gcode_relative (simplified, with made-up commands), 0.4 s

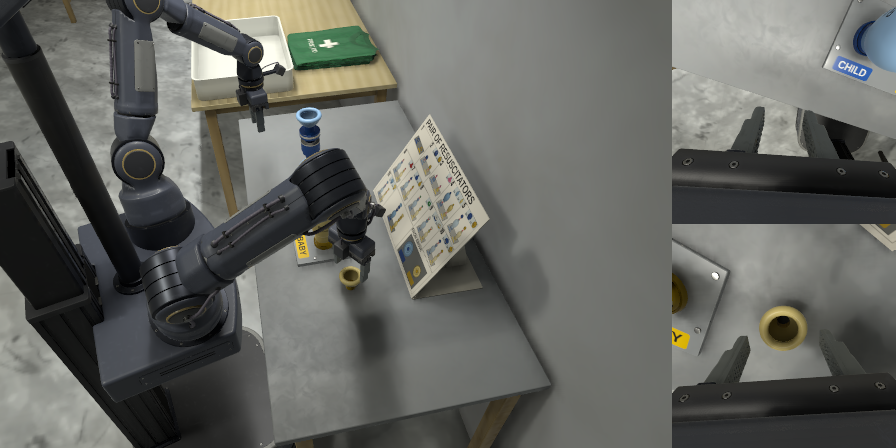R 452 -119 802, 0 0 -100, 34 -94 0, 77. L 402 379 942, 0 0 -100, 0 -100 0, 42. Base. Camera 94 -796 1749, 30 63 -72, 90 -44 -1

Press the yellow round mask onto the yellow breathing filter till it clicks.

T1 G91 G1 X0.2 Y0.6 Z-8.1
